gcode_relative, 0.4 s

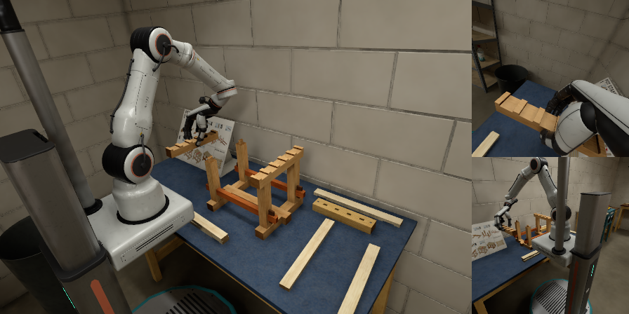R 469 231 253, -36 1 -93, -1 100 2, 34, tips 21 40 176, 33 95 177, 8 95 177, -14 60 80, -31 60 72. Base. Camera -236 -784 804, 61 64 -47, 68 -72 -10

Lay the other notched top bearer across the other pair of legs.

G91 G1 X17.1 Y-80.0 Z36.8 A-0.2 B-1.3 C0.3 S19.1
M100 (thumb) -1.3 0.1 0.2
